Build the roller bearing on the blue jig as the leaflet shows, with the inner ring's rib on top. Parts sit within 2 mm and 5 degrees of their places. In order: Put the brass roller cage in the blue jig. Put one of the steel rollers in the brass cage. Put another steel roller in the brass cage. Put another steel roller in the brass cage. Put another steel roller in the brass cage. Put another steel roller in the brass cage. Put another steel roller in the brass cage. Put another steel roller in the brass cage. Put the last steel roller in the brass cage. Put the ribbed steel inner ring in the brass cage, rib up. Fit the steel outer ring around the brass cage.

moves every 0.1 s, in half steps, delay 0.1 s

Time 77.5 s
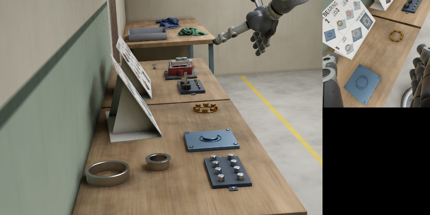C516 R565572692447561559583521552152t500408676i530590678m500590678r470590678e669472694

hold
Ri500503499r500503499
Ri500513494r500513494
Ri500520490r500520490
Ri500527483r500527483
Ri500521485r500521485
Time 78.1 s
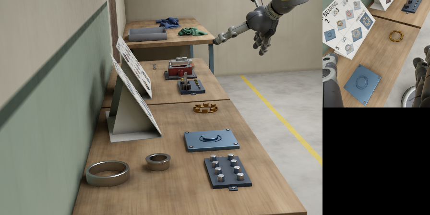C516 R565572692447561559583521552152t500408676i530606671m500590678r470606671e669472694

Ri500513490r500513490
Ri500507494r500507494
hold
hold
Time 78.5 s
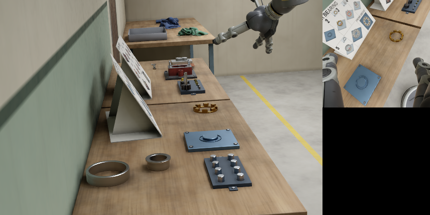C516 R565572692447561559583521552152t500407676i530624658m500590678r470624658e669472694

B501500505
B504500519
B509500537
R500500498 B512501551
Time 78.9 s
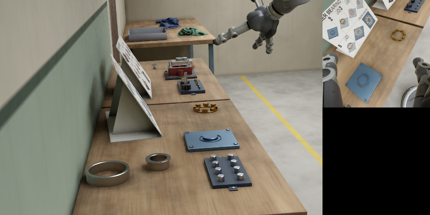C516 R565572687445561557580522555152t500407676i530625657m500590678r470625657e669472693

B514501560
R500500498 B515501562
R500500498 B514501557
B511501547
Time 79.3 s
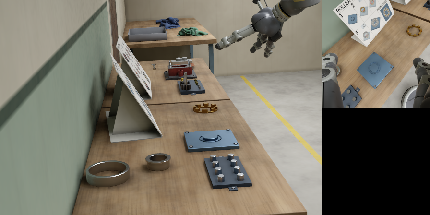C516 R562572666435561546569521569152t500407676i530625657m500590678r470625657e664472691

B508500532
R502498502 B504500515
R499500506
R499500504
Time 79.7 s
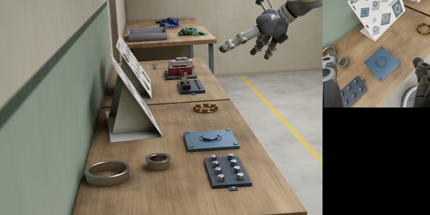C516 R562572656432561541564521574152t500407676i530625657m500590678r470625657e661472689

hold
hold
hold
hold
R499502504494506501500t500507500m500493500
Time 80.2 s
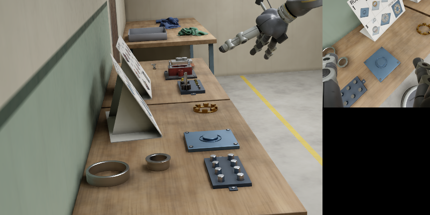C516 R562572657432561541564521574152t500407676i530625657m500590678r470625657e661472689

R499504508490512500500t500512500m500488500
R497506514484516501500t500511500m500489500
R497508516479520502500t500509499m500490499
R497508518479522504500t500507499m500491499
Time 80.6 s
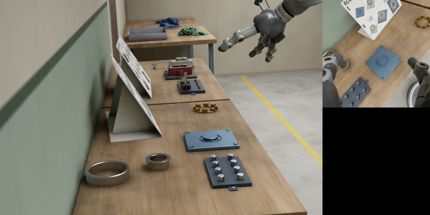C516 R562574659435564541570529565135t500419676i530625657m500578679r470625657e661472689

R495508517479522506500t500507500m500496500
R497508518479522506500t500502501m500496501
R497508518478522508500t500509502i500495504m500478501r500495504
R497508518480522508500t500502500i500500501m500499500r500500501
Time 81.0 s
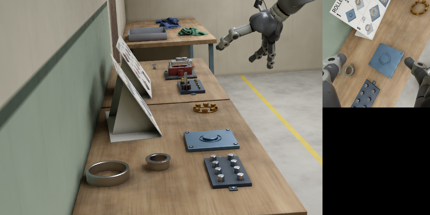C516 R561575662439568541578542546121t500425677i530625657m500569679r470625657e661472690

R497508516480520507500t500502499i500501499r500501499
R497508514481520505500m500510499
R497506514483520503500t500500499
R497506514483520503500
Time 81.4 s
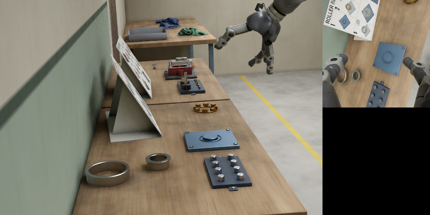C516 R561577666443571541582551526118t500428676i530624657m500569678r470624657e661472691

R497508514483520503500
R497506514483518503500
R497506514485518505500
R497506514485520505500
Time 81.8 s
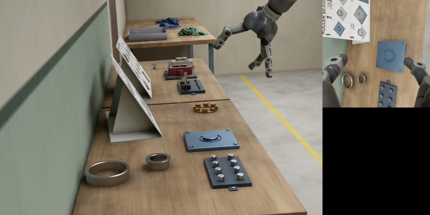C516 R560579669447575539583556507118t500428676i530624657m500569678r470624657e661472692

R497508514485520505500
R497506514486518508500
R497506514486518508500
R497506514486518508500
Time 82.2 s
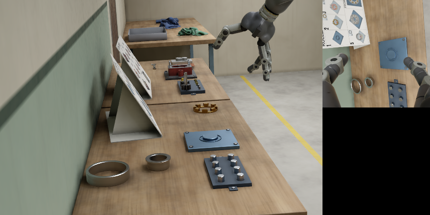C516 R559580672448576539579560488118t500428676i530624657m500569678r470624657e661472692

R497506514487518506500
R497506514485520503500
R498506512486520501500
R498506512486520501500
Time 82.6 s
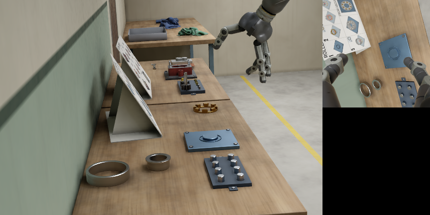C516 R559582675451579538574560470118t500428676i530624657m500569678r470624657e661472693

R497506514485520503500
R497506514485518505500
R497506514487518506500
R498506512487520506500
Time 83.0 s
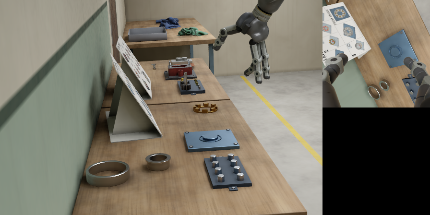C516 R558583677455582536566558452118t500428676i530624657m500569678r470624657e660472693

R498508512486520508500
R497508514486520508500
R497506514486522508500
R497506514487522506500
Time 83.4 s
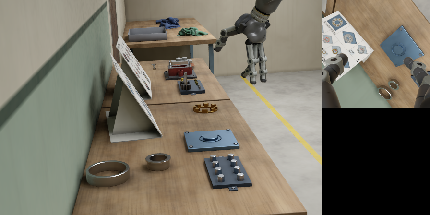C516 R558585680456583535554555437118t500428676i530624657m500569678r470624657e660472694

R497508516487522504500
R497508516485524503500
R497508516485524505500
R497508516485524505500
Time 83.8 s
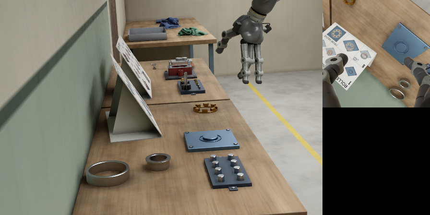C516 R557587683459585533539549422118t500428676i530624657m500569678r470624657e659472694

R497508516485526505500
R497508514484526507500
R497508514484524507500
R499508516486526508500
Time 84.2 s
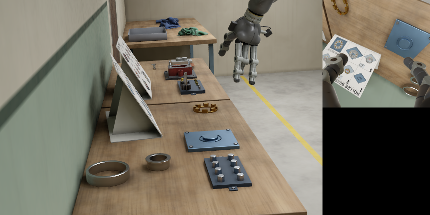C516 R556589686461587531520541411118t500428676i530624657m500569678r470624657e659472695

R497508518486528510500
R497508518484528507500
R497508516483528505500
R497508518483528505500
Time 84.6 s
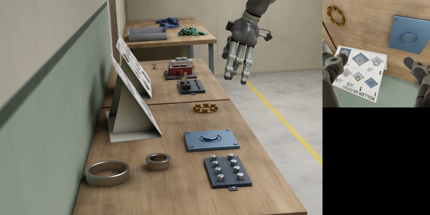C516 R556591690462588529498531405118t500428676i530624657m500569678r470624657e658472695

R497508518485530505500
R497508518484530507500
R497508518484530509500
R499510518484530509500
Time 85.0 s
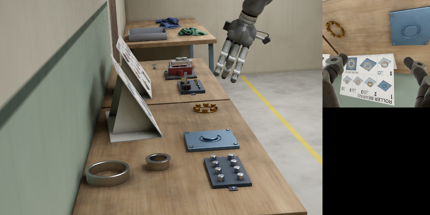C516 R555593694464590526475518405118t500428676i530624657m500569678r470624657e657472695

R497510518484530507500
R497508518484530507500
R497508518484530507500
R499508518485530505500
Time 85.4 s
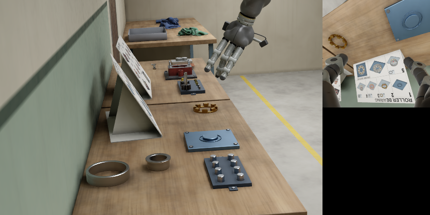C516 R554595698465591524452505412118t500428676i530624657m500569678r470624657e656472696

R497510518485532505500
R497510518485532505500
R497510518484530507500
R497508518484530507500
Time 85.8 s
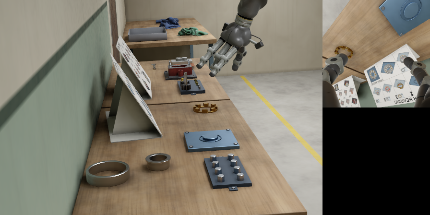C516 R554597701466592521433493427118t500428676i530624657m500569678r470624657e654472696

R499508518486530508500
R497508518486530508500
R497510518487530506500
R497508516485530505500
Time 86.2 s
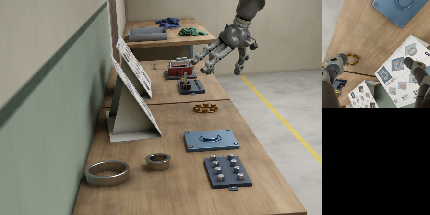C516 R553599705466592519418481446118t500428676i530624657m500569678r470624657e653473697

R497508516485530505500
R499508516487528504500
R497508516487528506500
R497510516487530506500
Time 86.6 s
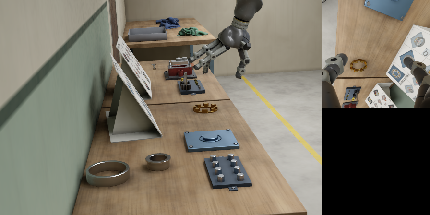C516 R552601709467593517409473468118t500428676i530624657m500569678r470624657e651473697

R499510518487528506500
R497508518488528508500
R497508516488528508500
R497508514487528506500
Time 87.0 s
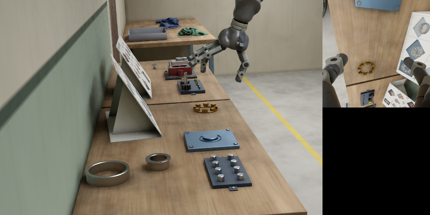C516 R552603712466593515406466492118t500428676i530624657m500569678r470624657e650473698

R499510516487526504500
R497510518487526504500
R497508516487524504500
R498504510491514502500
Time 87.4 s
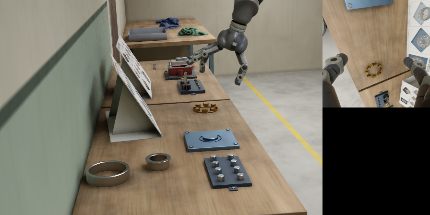C516 R551605716466593513408464515118t500428676i530624657m500569678r470624657e648474698

R501500504498506502500
hold
R500500498
hold
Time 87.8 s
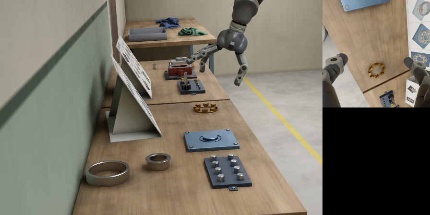C516 R551605717465593512409463520118t500428676i530624657m500569678r470624657e647474699

R500500502
R499502508495510503500
R497508514489522506500
R499510516487528506500
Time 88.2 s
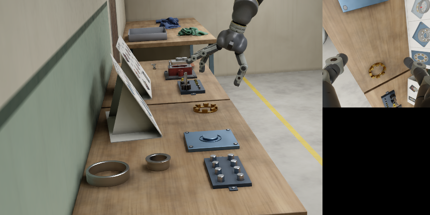C516 R551606718464593512411463526118t500428676i530624657m500569678r470624657e647474699

R499510516487528506500
R497508516487526506500
R497508518487526506500
R497508518487526506500
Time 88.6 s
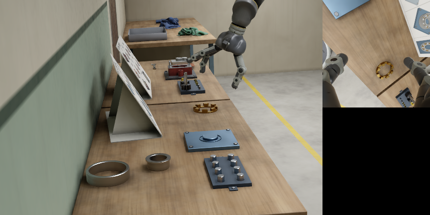C516 R550608721463592510420463548118t500428676i530624657m500569678r470624657e645475700

R499510516487528504500
R499510516487528504500
R497510518487528504500
R497510518487528506500
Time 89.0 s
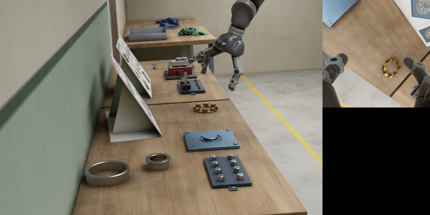C516 R550610725462592509434467567118t500428676i530624657m500569678r470624657e643475701

R497508518486526508500
R499508516487528506500
R499510518487528506500
R497510518487528506500
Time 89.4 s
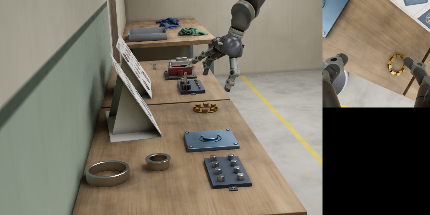C516 R549612729460591508452472583118t500428676i530624657m500569678r470624657e641476703

R496510520485530503500
R496510520485530503500
R497510518485530505500
R497510518485530505500
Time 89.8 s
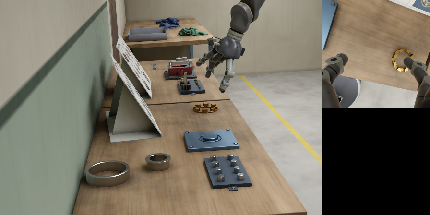C516 R548614733459591507473481594118t500428676i530624657m500569678r470624657e638477706

R498510520485530505500
R496510522487530506500
R496512522487530506500
R498514524484530507500
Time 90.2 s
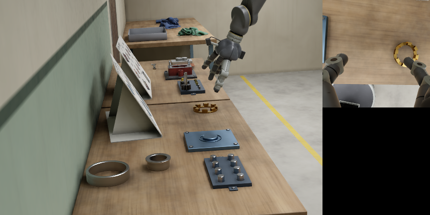C516 R547617737457590506497491600118t500428676i530624657m500569678r470624657e636478709

R497514526484532507500
R496514530484532507500
R494516529484528507500e491510537
R494516529493516507500e494512542
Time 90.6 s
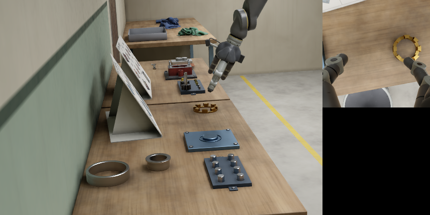C516 R546620743454589506521504598118t500428676i530624657m500569678r470624657e634480716

R493514527e503512551
R497514528503498505500e509514563
R497514528503496505500e515516572
R497518528503496505500e521522585
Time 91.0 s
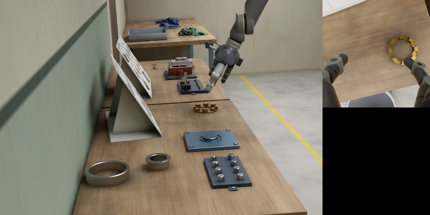C516 R545623749451587507524506597118t500428676i530624657m500569678r470624657e634482726

R494514529503496505500e523526582
R494514531503496505500e522528577
R492522541505492507500e525540594
R490530555506490509500e530554603
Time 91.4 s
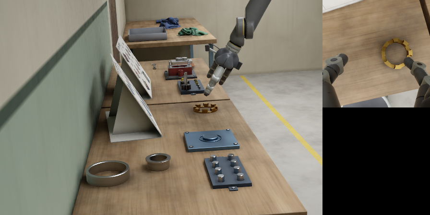C516 R544628756449585508521503598118t500428676i530624657m500569678r470624657e637488743

R489532561506490511500e530560599
R490532553504490509500e527558584
R492532543503494507500
R496530534
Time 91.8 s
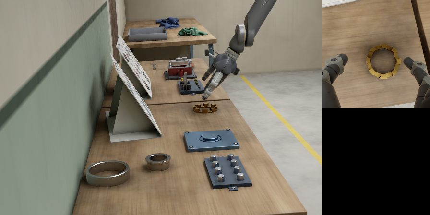C516 R542634768443582507513500599118t500428676i530624657m500569678r470624657e642499762

R498526524502498502500
R498514512
R500504502
hold
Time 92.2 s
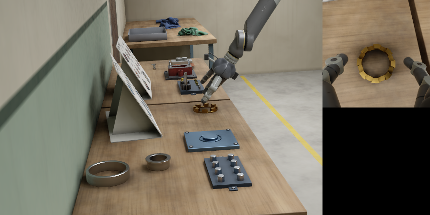C516 R541639773442581507512499599118t500428676i530624657m500569678r470624657e644506770

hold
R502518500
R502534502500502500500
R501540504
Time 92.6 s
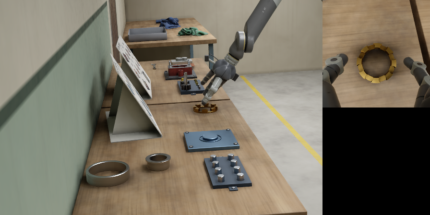C516 R541641772442581508512499599118t500428676i530624657m500569678r470624657e644508771

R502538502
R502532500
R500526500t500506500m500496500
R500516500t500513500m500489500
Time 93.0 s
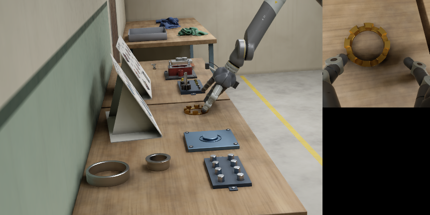C516 R542649773442581508513499599118t500428676i530624657m500569678r470624657e643516777

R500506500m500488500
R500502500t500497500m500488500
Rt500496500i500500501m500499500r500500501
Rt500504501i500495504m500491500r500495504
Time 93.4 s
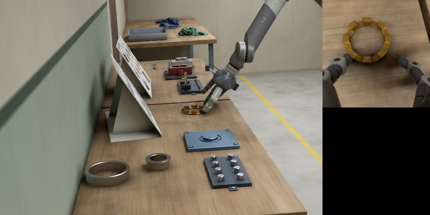C516 R542651773442581508513499599098t500435676i530625657m500556678r470625657e643518779

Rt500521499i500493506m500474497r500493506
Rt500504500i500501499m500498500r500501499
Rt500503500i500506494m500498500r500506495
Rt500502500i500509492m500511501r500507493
